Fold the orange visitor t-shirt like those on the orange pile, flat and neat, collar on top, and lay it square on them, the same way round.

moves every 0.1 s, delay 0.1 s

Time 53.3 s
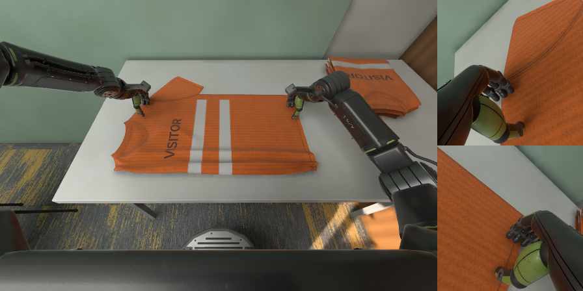C556 R577626375500600500500500600050t515514624i521580625m504580625r488580622l473582609e608590282 L427625377499600500499500400050t515486624i521421625m504421625r488420622l473418609e406527297 E500556

L500498498
hold
hold
hold
R500500499 L500501499
R500501499 L500502498
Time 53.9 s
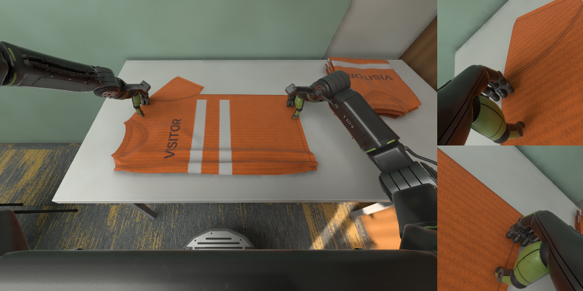C556 R577626375500600500500500600050t515514624i521580625m504580625r488580622l473582609e608590282 L427625376499600500500500400050t515486624i521421625m504421625r488420622l473418609e405527297 E500556

R500502499
R499502499
R499501499
hold
R500500499
hold
Rt500505500i500495500m500495500r500495500l500494500 Lt500495500i500505500m500505500r500505500l500505500
R500501498 L500499498
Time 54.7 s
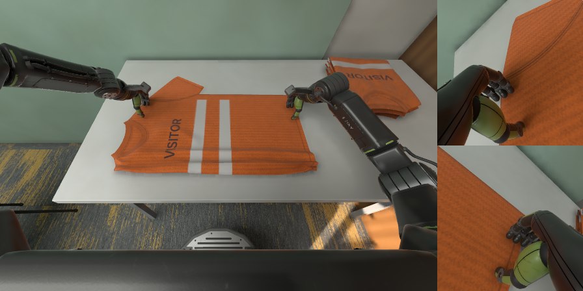C556 R577627375500600500500500600050t515514624i521579625m504579625r488580622l473582609e608591282 L427625376500600500500500400049t515486624i521421625m504421625r488420622l473418609e405528298 E500556

Rt500505500i500495500m500495500r500495500l500494500 L500499497t500495500i500505500m500505500r500505500l500505500
R500502497t500504500i500495500m500495500r500495500l500495500 L500499496t500496500i500505500m500505500r500505500l500505500
R500502497t500504500i500495500m500495500r500495500l500495500 L501499496t500497500i500505500m500505500r500505500l500505500
R501502497t500504500i500495500m500495500r500495500l500495500 L500499497t500497500i500505500m500505500r500505500l500505500
R501503497t500504500i500494500m500495500r500495500l500495500 L500499497t500497500i500505500m500505500r500505500l500505500
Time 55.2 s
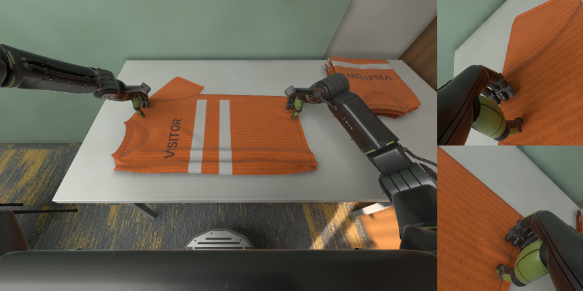C556 R577627375500600500500500600037t515520624i521572626m504571625r488571622l473572609e608591281 L427625375500600500500500400035t515479624i521429625m504429625r488429622l473427609e405528297 E500556

Rt500504500i500494500m500495500r500495500l500495500 L500499497t500497500i500505500m500505500r500505500l500505500
R501503497t500505500i500494500m500495500r500495500l500495500 L501499497t500496500i500505500m500505500r500505500l500505500
R501503497t500505500i500494500m500495500r500495500l500495500 L501499497t500496500i500505500m500505500r500505500l500505500
R501503497t500505500i500494500m500496500r500495500l500495500 L500499497t500496500i500505500m500505500r500505500l500505500
R501503497t500505500i500494500m500496500r500495500l500495500 L500499497t500496500i500505500m500505500r500505500l500505500
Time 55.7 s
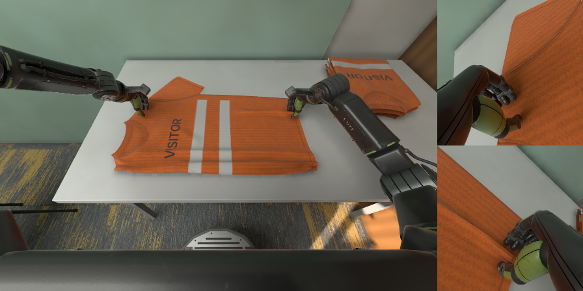C556 R577627374500600500500500600025t515524624i521564626m504563625r488563622l472564609e609591281 L427625374500600500500500400022t515474624i521437625m504437625r488437622l472435609e404527297 E500556

R501503496t500506500i500493499m500496500r500495500l500495500 L500499497t500496500i500505500m500505500r500505500l500505500
Rt500506500i500493499m500496500r500495500l500495500 L500499497t500496500i500505500m500505500r500505500l500505500
R501502497t500506500i500494500m500496500r500495500l500495500 L500499497t500496500i500505500m500505500r500505500l500505500
R501503497t500507500i500495500m500496500r500495500l500495500 L501499497t500496500i500506500m500505500r500506500l500505500
R501503497t500507499i500494499m500496500r500495500l500495500 L501499497t500495500m500504500l500504500
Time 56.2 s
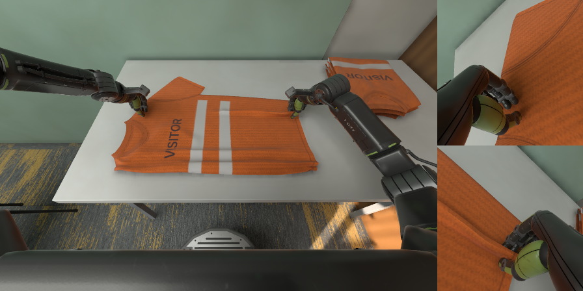C556 R577627373500600500500500600011t515530625i521555626m504557625r488555622l472556609e609591280 L427625373500600500500500400008t515468624i521445626m504445625r488445622l472443609e403527296 E500556

R501503497t500507499i500494498m499496500r500495500l501495500 L500499496t500495500
Rt500508499i500495499m499496500r500495500l501496500 L500500497t499495500
R501502498t500502499m500495500 L500501498t499495500
Rt500502499i500496499m500495500 L500502499t500495500
Rt501512497i499495498m501498499 Lt500499500i500501500
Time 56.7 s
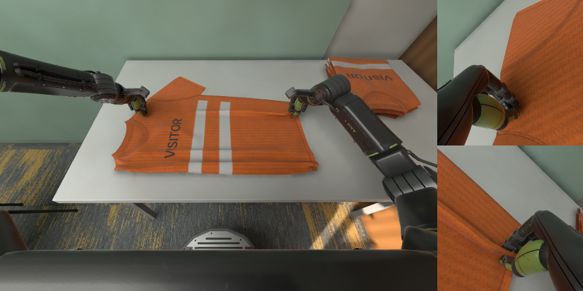C556 R577627373500600500500500600002t515533625i521550626m504551626r488548622l473549609e610591280 L427626372500600500499500400000t515461625i521449626m504449625r488449622l472447609e402528295 E500556

R500503498t503528490i499488495m501495497 L501500499t501489496i499507497m500503498
Rt505541480i498480490m501491494 Lt503475488i498516493m500508496r500504500l500504500
Rt506543476i497477488m501489493 Lt506463479i498523489m501511495
Rt506543476m501488493 Lt507464478i498524488m501511495
Ri497476488 Lt506466479
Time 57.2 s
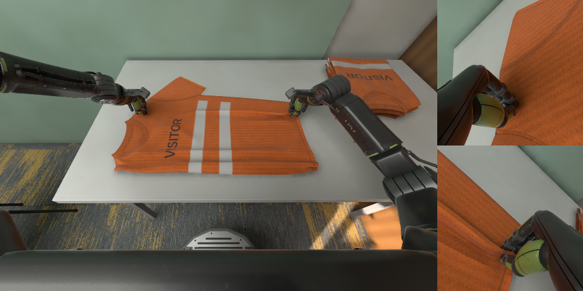C556 R577627373500600500500500600000t515536625i521550626m506550625r488547622l473549609e609591280 L427626372500600500500500400000t514455623i521449626m505451625r487452622l472450609e402528295 E500556

Lt506466479
Ri497475487m503489494
Lm501510494
R501502498499500500500t506543476
hold
